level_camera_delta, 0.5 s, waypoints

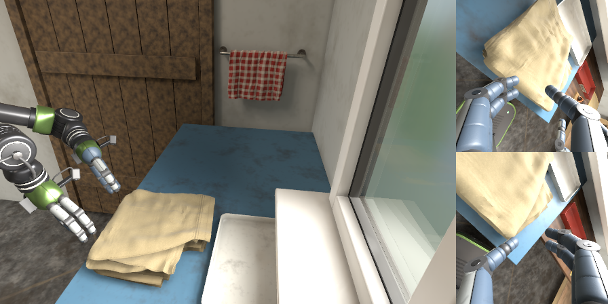R -323 466 458, 60 78 -19, 61 -60 -52, 42, tips 0 -30 145, 12 29 147, -12 29 147. L -317 466 635, 54 80 -27, 44 -53 -73, 42, tips 0 30 146, 12 -29 147, -12 -29 147. Base. Camera 597, 1 48 88, 100 -2 0

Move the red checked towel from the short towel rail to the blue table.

R548444451535554514501t500500500i500500500m500500500 L536445451533564509501t500500500i500499500m500500500 B500500500
